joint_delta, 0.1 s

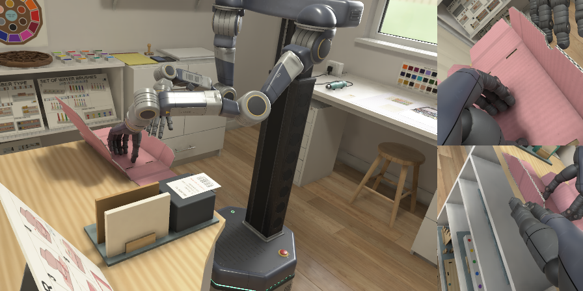R joints -37 0 42 107 35 -81 -52, 417 -116 824, 8 10 -99, 64 76 12, 30, tips 56 104 74, 27 143 97, 5 153 101, -17 144 99, -38 119 90. L joints 2 58 -41 38 68 -73 -73, 598 -2 838, 4 0 -100, -3 100 0, 45, tips 15 -18 125, 20 -78 125, 4 -78 125, -12 -79 122, -28 -80 109. Torso joints 585. Base. Camera 1049 942 1389, -59 -68 -43, -78 61 10

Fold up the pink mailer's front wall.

R511594494479401435525499t500500501i500500500r499501498l498505491 L498495500489501504489502t500502501i501500500m500500500r500500500l500500500
